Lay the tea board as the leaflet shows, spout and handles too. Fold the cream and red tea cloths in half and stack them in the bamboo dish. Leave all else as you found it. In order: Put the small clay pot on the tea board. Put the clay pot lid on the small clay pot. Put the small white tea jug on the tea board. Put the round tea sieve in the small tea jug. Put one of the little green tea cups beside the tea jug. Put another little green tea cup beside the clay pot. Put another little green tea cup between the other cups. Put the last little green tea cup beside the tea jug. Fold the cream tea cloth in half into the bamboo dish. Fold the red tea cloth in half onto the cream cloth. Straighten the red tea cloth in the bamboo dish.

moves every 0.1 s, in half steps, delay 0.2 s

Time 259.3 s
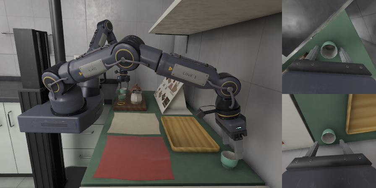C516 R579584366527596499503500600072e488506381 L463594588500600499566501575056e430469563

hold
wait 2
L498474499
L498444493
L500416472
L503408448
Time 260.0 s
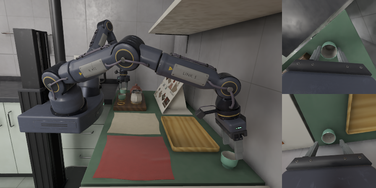C516 R579584366527596499503500600072e488506381 L463591588500600499566501575052e428466560

L505422420
L507444398
L506462387
L507472385
L507478383
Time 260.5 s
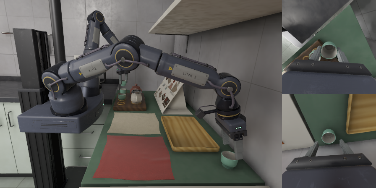C516 R579584366527596499503500600072e488506381 L464572569500600500566500575052e415456544

L507486385
L506512393
L505540407
L503554441
L501554473
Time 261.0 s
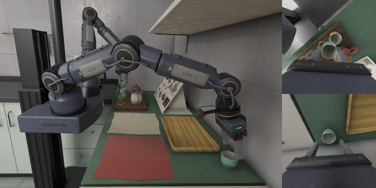C516 R578584366527596499503500600072e488506381 L466571540500600500566500575052e414456543

L501532493
L498510499
L497500500
hold
L499502502
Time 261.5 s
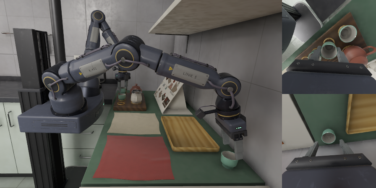C516 R579584366527596499503500600072e488506381 L467580534500600499566500575052e422458547

L499512502
L499524502
L499530502
L497528500500500500514
L498518499
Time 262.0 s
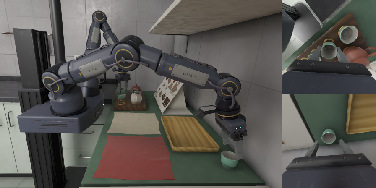C516 R579584366527596499503500600072e488506381 L467583535500600499566501575052e427459549

L498510499
hold
hold
hold
hold
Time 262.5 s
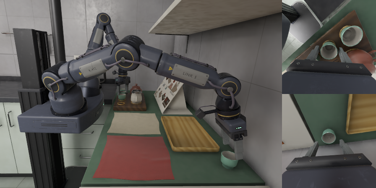C516 R579584366527596499503500600072e488506380 L467587535500600499566500575066e430461551

hold
L500472500
L500442500500500500470
L507416498
L514402496
L517414495
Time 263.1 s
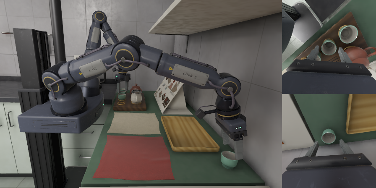C516 R579584366527596499503500600072e488506381 L467577535500600500566500575057e419457546

L515436494
L508466496
hold
hold
hold
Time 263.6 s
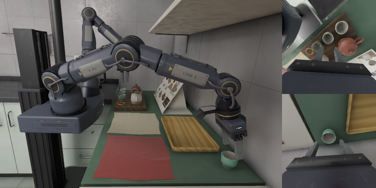C516 R579584366527596499503500600072e488507381 L470563533500600500566500575036e410455541

hold
R498518499
R498538499
R498546499
R497540500500500500471
R497524500
